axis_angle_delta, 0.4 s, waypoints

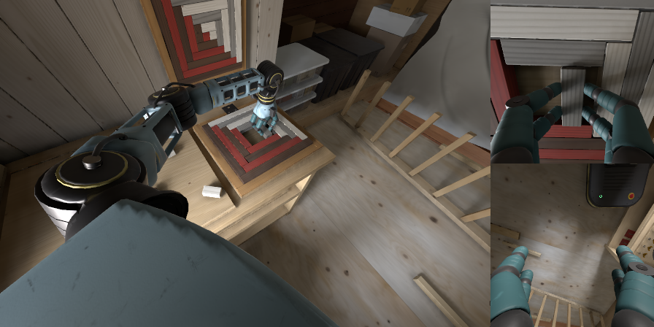R 310 -351 209, 0 0 -100, 0 100 0, 112, tips 19 -66 131, 19 66 131, -19 66 131, -19 -66 131. L 571 311 48, 0 1 -100, 95 -30 0, 24, tips 18 21 131, 19 -20 131, -19 -20 131, -19 20 131. Base. Head 38 55. Camera 110 44 552, 45 35 -82, 61 -79 0

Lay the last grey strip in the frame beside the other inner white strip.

right position: -0.1 0.1 0.1; rotation: -0.99 0.13 0.10 0.2; thumb: 0.0 0.0 0.0; index: 0.0 0.0 0.0; middle: 0.0 0.0 0.0; ring: 0.0 0.0 0.0
left position: 0.0 0.0 -0.8; rotation: -0.71 0.36 -0.61 0.8; gripper: 0.9; thumb: 0.0 -0.9 -0.3; index: 0.0 1.5 -0.5; middle: 0.0 1.4 -0.5; ring: 0.0 -1.4 -0.5
base: 0.0 0.0 0.0
head: -0.1 0.0
